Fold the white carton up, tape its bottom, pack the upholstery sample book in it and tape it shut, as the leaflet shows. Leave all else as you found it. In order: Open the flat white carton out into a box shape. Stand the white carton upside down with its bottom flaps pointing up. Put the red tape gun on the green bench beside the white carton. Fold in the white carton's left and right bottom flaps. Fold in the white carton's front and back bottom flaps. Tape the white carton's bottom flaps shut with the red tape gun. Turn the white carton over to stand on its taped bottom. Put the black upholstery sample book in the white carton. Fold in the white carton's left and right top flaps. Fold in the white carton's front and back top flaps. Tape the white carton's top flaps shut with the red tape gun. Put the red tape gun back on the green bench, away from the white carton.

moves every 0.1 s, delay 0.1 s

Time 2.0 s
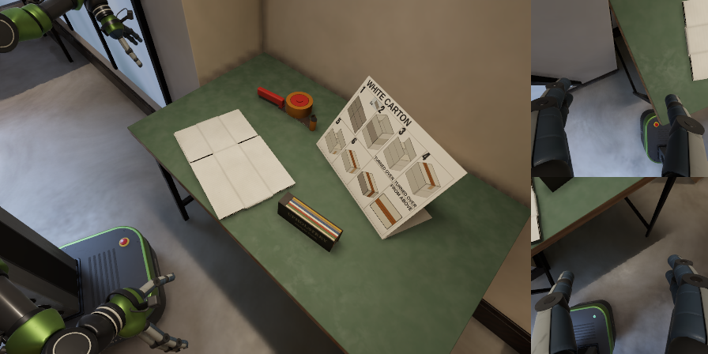C554 R446679289553583520529505404126t500425646i512574647m488574647e354609306 L377662515539591515527504404126t500575645i512426647m488426647e315604444

hold
hold
hold
hold
hold
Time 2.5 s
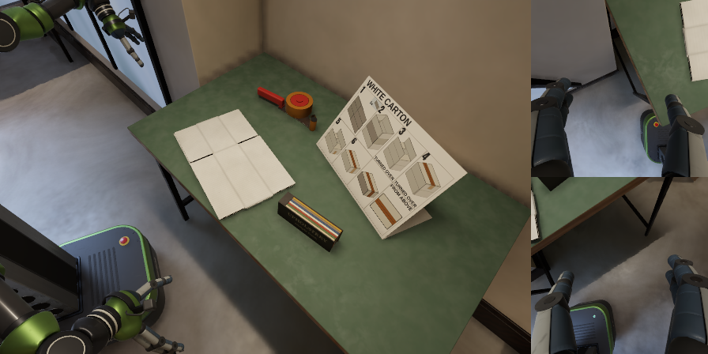C554 R446679288553583520528505404126t500425646i512574647m488574647e353609307 L378662514539591515527504404126t500575645i512426647m488426647e315604445

hold
R499502500e500503500 L499503500e500503500
R499510499e500510500 L499509499e500510500
R499519499e501518500 L499518498e500518500
R500527499e501523499 L499526499e501523501
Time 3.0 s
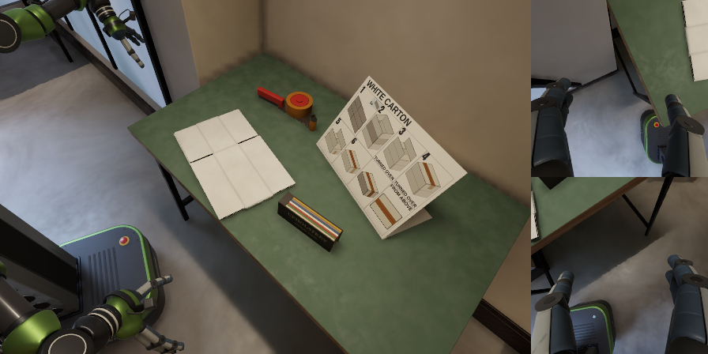C554 R446681288553583520528505404126t500425646i512574647m488574647e353610307 L377664514539591515527504404126t500575645i512426647m488426647e315605445

R500530499e502525499 L499530500e501525501
R500529500e502526499 L500529500e501525501
R499526500e501526500 L499527500e500526500
R499524500e500526500 L499524500e500526500
R499525499e500526500 L499524499e500526500
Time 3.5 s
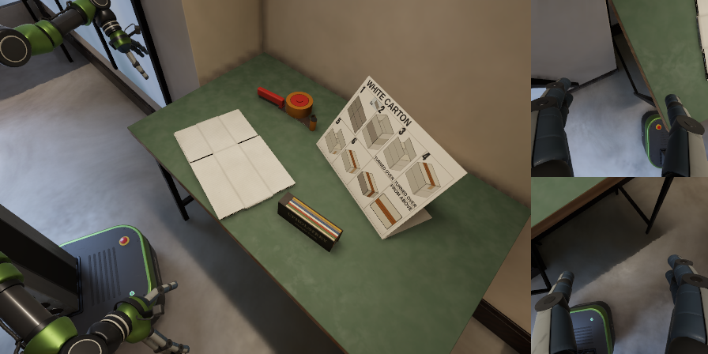C554 R446695288553583520528505404126t500425646i512574647m488574647e354623306 L378678514539591515527504404126t500575645i512426647m488426647e315618445

R499524499e500526500 L499522499e500526500
R499519499e499526501 L500518499e500525500
hold
L499504500
hold
